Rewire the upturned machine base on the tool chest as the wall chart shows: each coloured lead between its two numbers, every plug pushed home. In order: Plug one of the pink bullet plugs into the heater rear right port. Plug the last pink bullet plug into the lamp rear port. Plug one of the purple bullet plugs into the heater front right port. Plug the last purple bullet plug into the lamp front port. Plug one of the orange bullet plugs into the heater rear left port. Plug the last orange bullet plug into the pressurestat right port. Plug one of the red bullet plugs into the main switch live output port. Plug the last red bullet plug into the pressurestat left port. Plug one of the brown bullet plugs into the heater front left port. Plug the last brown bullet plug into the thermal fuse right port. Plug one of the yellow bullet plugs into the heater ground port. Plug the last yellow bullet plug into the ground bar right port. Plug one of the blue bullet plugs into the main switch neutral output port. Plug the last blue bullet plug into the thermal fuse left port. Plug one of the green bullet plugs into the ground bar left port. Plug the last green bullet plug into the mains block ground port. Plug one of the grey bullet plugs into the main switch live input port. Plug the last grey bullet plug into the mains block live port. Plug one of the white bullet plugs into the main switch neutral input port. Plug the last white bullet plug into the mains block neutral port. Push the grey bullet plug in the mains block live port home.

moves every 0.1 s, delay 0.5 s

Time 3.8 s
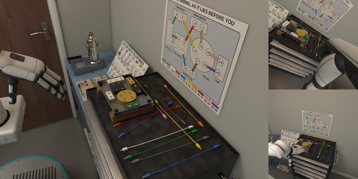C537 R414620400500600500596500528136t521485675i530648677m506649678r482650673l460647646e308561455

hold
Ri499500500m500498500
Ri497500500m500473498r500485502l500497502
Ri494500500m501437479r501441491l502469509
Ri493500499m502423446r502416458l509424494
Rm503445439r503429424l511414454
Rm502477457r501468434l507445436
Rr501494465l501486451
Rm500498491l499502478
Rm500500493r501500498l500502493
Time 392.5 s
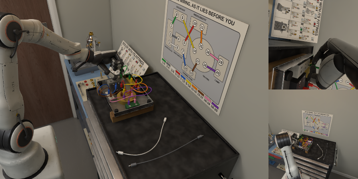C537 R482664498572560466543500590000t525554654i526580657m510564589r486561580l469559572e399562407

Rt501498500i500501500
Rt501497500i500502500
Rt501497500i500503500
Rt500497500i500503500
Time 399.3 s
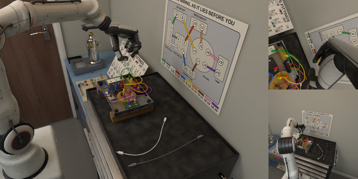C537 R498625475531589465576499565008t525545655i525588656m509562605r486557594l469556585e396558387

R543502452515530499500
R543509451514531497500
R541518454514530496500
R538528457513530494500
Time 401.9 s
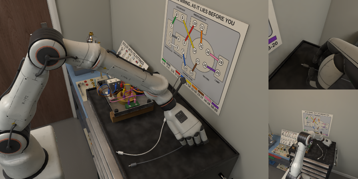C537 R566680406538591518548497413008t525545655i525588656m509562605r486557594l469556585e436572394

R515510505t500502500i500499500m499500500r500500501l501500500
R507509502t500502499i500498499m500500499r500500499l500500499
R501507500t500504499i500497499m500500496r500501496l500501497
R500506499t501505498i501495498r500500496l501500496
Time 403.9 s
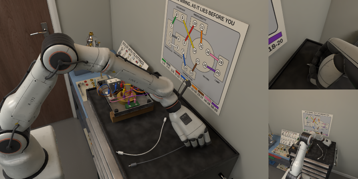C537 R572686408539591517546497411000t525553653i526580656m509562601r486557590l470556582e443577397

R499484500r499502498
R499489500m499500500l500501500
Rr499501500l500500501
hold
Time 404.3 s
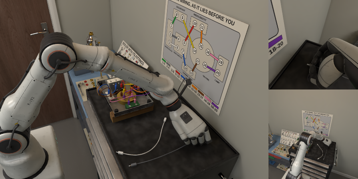C537 R571683408539591517546497411000t525553654i526580657m509562596r486557586l470557577e442576396

hold
R495482497500498500500
R490464494499496502500m500500502r500500501l501500501
R487449492498492504500
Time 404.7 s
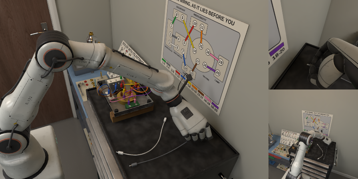C537 R571678408539591517546497411000t525552654i526580657m509562593r486559583l469558575e440575396

R485446492496489506500t501503499m500500501r500501500l501500500
R482445490495486507500t501504499i501497499m500501499r500501499
R477447487495485508500m500501497r500501497l500500498
R472451484494483509500i500496498r500501497l500501498
R467454482493482509500t500504498m500501497r500501497l500501497
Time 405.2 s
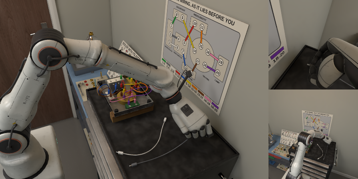C537 R570671407538591517549496413000t525552654i526580657m509562594r486559584l469558576e436571394

R462459480492481508500m500501497r500501497
R460464479491480508500
R459463479490479508500
R465462482489479507500
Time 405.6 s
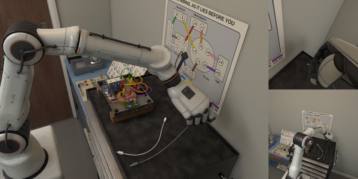C537 R561648403525595517565496424000t525553654i526580657m509563594r486559584l469558576e422564388

R482461495488477506500
R503463510487476506500
R525476526486476505500
R539491537486476504500
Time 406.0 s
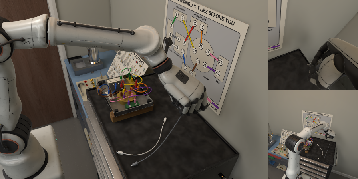C537 R545630394510599509584496446000t525553654i526580657m509564590r486560580l469559573e406559383

R542500543486476502500
R536501546486476499500
R523500552487476497500
R510500557488476495500
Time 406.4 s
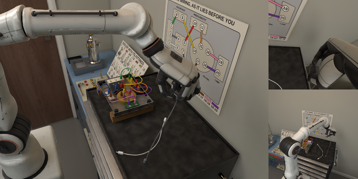C537 R536613390502600493597496478000t525553654i526580657m509564589r486560580l469559573e400558381

R496499559488476494500
R486500558488476493500
R481500558489476492500
R480501556490477492500
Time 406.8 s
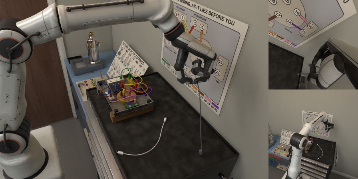C537 R553611407505596471599500515000t525553654i526580657m509564589r486560580l469559573e419563388

R479502557492478492500
R479502556493479492500
R480502555494480492500
R482504550495482492500
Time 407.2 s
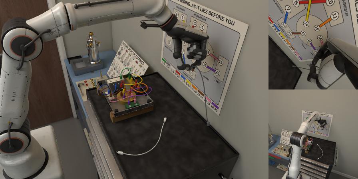C537 R554611432524587458587500549000t525553654i526580657m509564589r486560580l469559573e419564394

R489504532497488495500
R496501509
hold
Rt501503499i500497499r499501500
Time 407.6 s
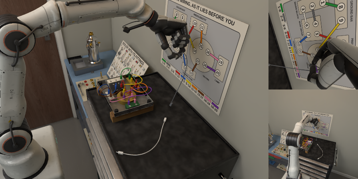C537 R547610457549576457566500575000t525553654i526580657m509564589r486560580l469559573e413562396

Rt501502499i500498499m500499503r500500502l501499502
Rm500499505r500499504l501499503
Rm500499505l501499504
Rm500499504r500499503
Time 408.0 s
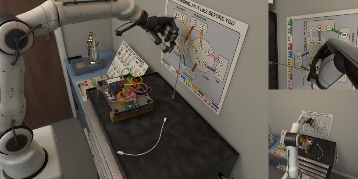C537 R543611472562569462552501585000t525553654i526580657m509564589r486560580l469559573e411562397

hold
R499499498
hold
hold
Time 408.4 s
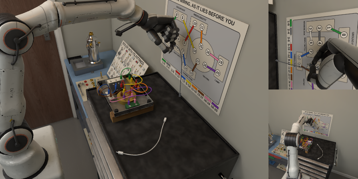C537 R543611472561570463552500586000t525553654i526580657m509563592r486560582l469558574e411562397

hold
hold
hold
R493503521498493496500
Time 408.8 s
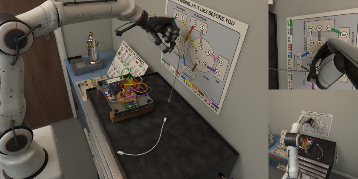C537 R543611472561570463552500586000t525553654i526580657m509562596r486559585l469558577e411562397

R488507543497487493500
R486510548497487493500
R489510541497489494500i500497499
R491510535498490495500i501496499m500501499r500500499l501500499
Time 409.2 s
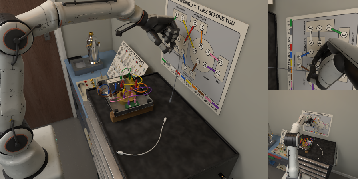C537 R543611471561570463552500585000t525553654i526580657m509562596r486559585l469558577e411562397

R493508529500492496500t501503499m500501498r500501498
R495505521500494497500t501504499i501495498m500501497r499501497l500501498
R494505515t500504498m500501496r499501497l500501497
R488506505500501499500i500497498r499501497
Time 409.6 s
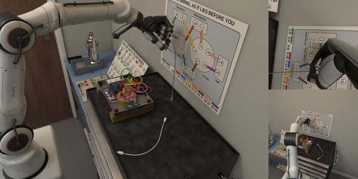C537 R540613484570564468541500591000t525553654i526580657m509562596r486559585l469558577e411563400

R480506494501507500500t500502499i500498499m500500499r500500499l501500499
R470508487501513500500m500499503r500499502l501499502
R465512485500520500500r500499503
R461514484500526501500t501503499
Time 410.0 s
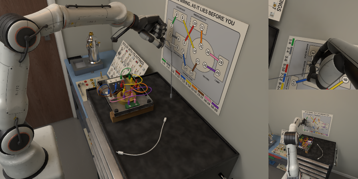C537 R537618500578558476529501596000t526553654i526580657m509563594r486560583l470558576e413564405

R458515484500530501500i501496498r500501500
R457516483500531501500t501504498m500501499r500501498l500501499
R456517484499531501500m500501497r500501497l500501498
R457518485499528501500r500501497l500501497
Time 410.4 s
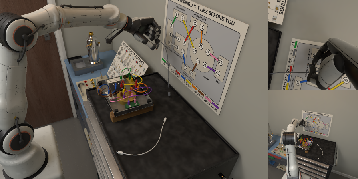C537 R528621499575558469538500593000t525553654i526580657m509563592r486560582l469558574e409564405

R456521485499524502500m500501497
R457525486498515501500r500501498
R461531488498507501500
R472538492
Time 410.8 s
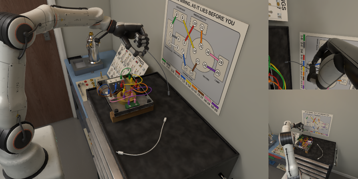C537 R510628491557560444572498570000t526553654i526580657m509562593r486560583l469558576e407565411

R485542496
R493540498499502501500
R498530498t499504499i500495498
R499516498
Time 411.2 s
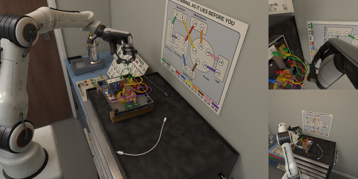C537 R490638485536561429590498544000t526553654i526580657m509564590r486561580l469559573e405568418

R499504498
hold
Rt500503499i501496498
Rt500502499i500497498m500499503r500499502l501499502
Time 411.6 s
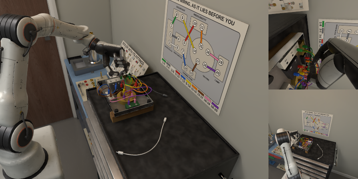C537 R482654483534560428591499542000t526553654i526580657m509564589r486561580l469559573e404570422

Rm500499505r500499504l501499503
Rm500499505r500499504l501499504
Rm500499504r500499503
hold
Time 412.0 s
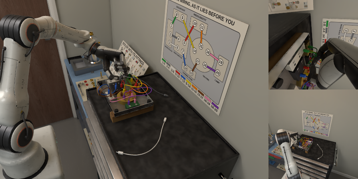C537 R482659483533560427591500541000t524553654i526580657m509564589r486561580l469559573e404571424

hold
hold
hold
hold
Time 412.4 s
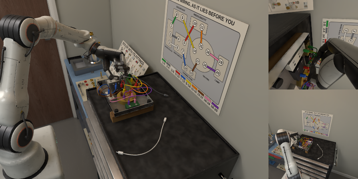C537 R482659483533560427591500541000t524553654i526580657m509563594r486560583l469558576e404571423

R499505499t501503499i501496498r500500501l501499501
R499511500t501505498i501495497m500501498r499500499l501500499
R499511500i501494497m500501497r499501497l500501497
R499507499m500501496l500501497
